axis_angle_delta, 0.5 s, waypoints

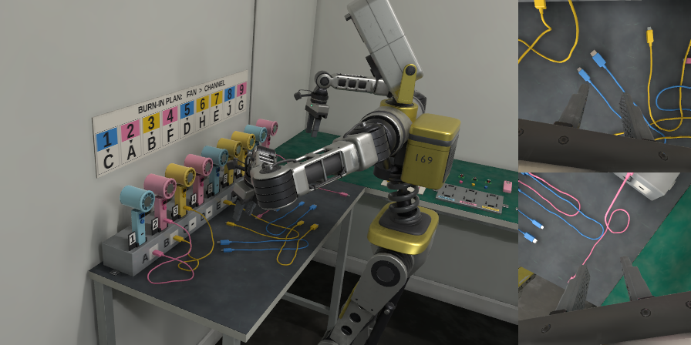R 432 -351 219, 9 9 -99, 73 -69 0, 42. L 391 236 124, 31 -7 -95, -24 -97 0, 42. Base. Camera -254 1376 808, 43 -82 -39, -87 -49 6

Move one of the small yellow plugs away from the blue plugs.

right position: -2.7 -0.9 1.4; rotation: -0.43 0.40 0.81 12.3
left position: 8.8 -11.4 -6.2; rotation: -0.01 -0.44 0.90 24.5
base: 0.0 0.0 0.0
